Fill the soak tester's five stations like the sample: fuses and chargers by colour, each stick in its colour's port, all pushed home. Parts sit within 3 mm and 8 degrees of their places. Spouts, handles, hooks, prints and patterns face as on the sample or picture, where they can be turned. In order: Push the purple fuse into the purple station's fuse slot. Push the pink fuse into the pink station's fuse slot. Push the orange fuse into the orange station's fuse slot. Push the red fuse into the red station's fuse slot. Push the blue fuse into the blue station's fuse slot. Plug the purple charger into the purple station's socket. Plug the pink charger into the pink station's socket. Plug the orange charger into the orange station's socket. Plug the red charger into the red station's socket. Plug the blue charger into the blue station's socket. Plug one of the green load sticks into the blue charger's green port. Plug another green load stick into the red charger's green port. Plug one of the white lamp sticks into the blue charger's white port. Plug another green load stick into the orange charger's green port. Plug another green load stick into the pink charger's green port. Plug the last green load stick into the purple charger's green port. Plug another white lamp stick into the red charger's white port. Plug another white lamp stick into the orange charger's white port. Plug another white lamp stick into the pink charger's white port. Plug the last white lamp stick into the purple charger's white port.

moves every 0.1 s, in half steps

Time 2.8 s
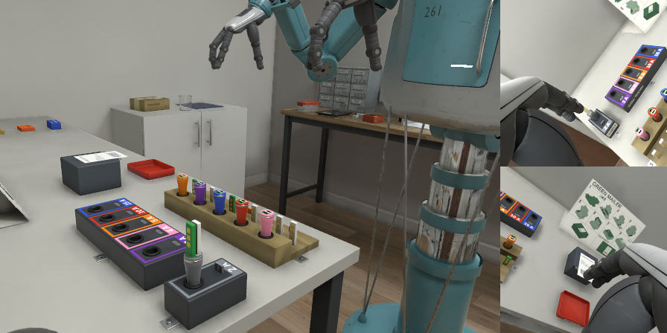C515 R494502490500600500410500456096t515488623i521606624m504606625e553499543 L535497394500600500590500544096t515512623i521394624m504394625e602465348

hold
B501498503
B504495512
B508489525
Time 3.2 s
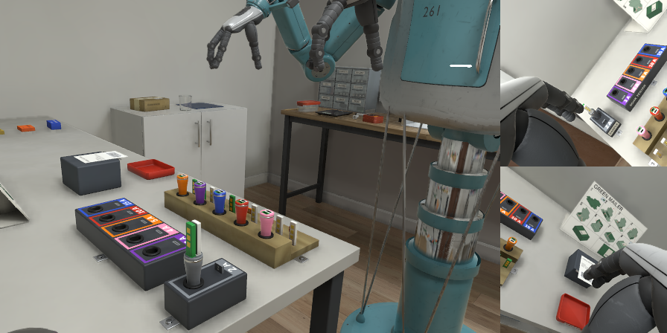C515 R492501488500600500411500454096t515488623i521606624m504606625e551499543 L536497392500600500589500546096t515512623i521394624m504394625e603465348

B512484537
B515479547
B518476556
B521473564
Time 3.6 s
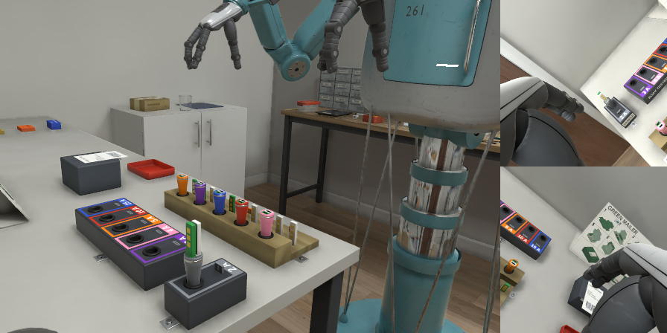C515 R480502472500600500420500441096t515488623i521606624m504606625e531499536 L537497384500600500581500559096t515512623i521394624m504394625e610465350

B523470570
B524468574
B525468576
B525468575
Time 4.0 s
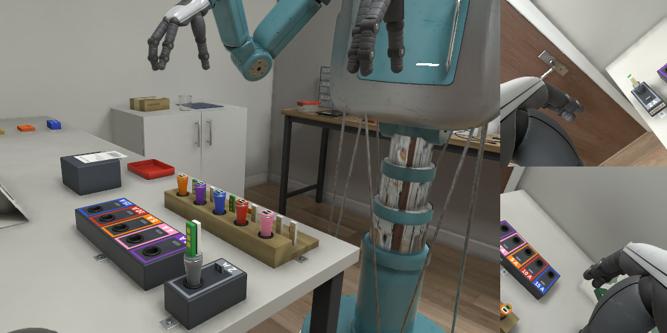C515 R466502445500600500435500424096t515488623i521606624m504606625e502499519 L542497373500600500565500576096t515512623i521394624m504394625e620465356

B524469573
B523471569
B521473563
B518476555
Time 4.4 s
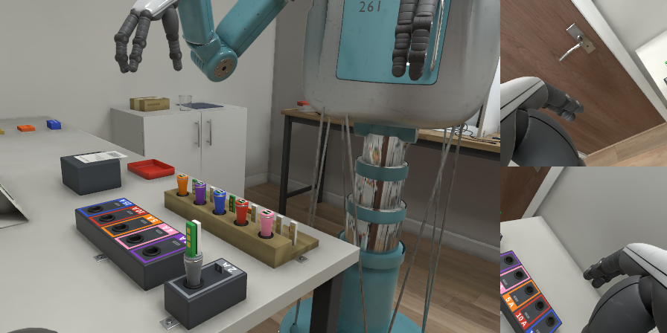C515 R459502418500600500452500412096t515488623i521606624m504606625e478498498 L548497363500600500548500588096t515512623i521394624m504394625e628465363

B514481545
B511485534
B507490523
B503495511
